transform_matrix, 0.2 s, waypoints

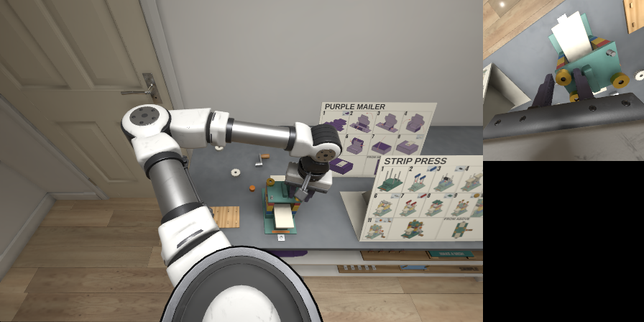R 544 -175 152, 0 0 -100, 27 96 0, 36. Base. Head 0 50. Camera 247 0 671, 64 0 -77, 0 -100 0
matrix: -0.962 0.273 0.000 0.544 0.273 0.962 0.002 -0.175 0.000 0.001 -1.000 0.152; gripper: 0.036
base: 0.000 0.000 0.000
head: 0.001 0.874

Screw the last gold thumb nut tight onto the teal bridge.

matrix: -0.962 0.271 0.000 0.544 0.271 0.962 0.002 -0.175 0.001 0.002 -1.000 0.158
